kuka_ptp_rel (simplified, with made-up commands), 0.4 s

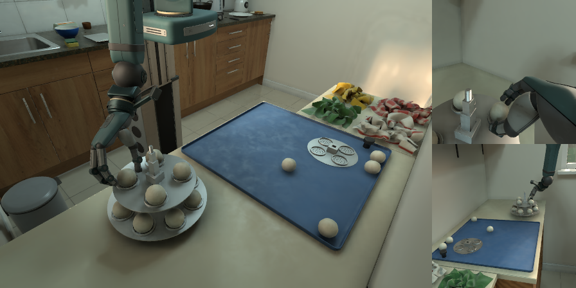R joints 66 57 111 -38 40, 328 -525 115, 49 -14 -86, -13 -99 9, 48, tips 15 15 124, 21 78 125, 4 79 125. Torso joints 827. Base. Camera 701 -770 494, -40 70 -59, 85 52 3

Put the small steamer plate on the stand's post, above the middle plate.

PTP_REL {A1 -0.36, A2 -11.40, A3 5.89, A4 5.47, A5 0.08}
GRIP(39.6)
SET_thumb({thumb_x 0.0, thumb_y 4.2, thumb_z 0.0})
SET_index({index_x 0.0, index_y -3.7, index_z 0.0})
SET_middle({middle_x 0.0, middle_y -3.3, middle_z 0.1})
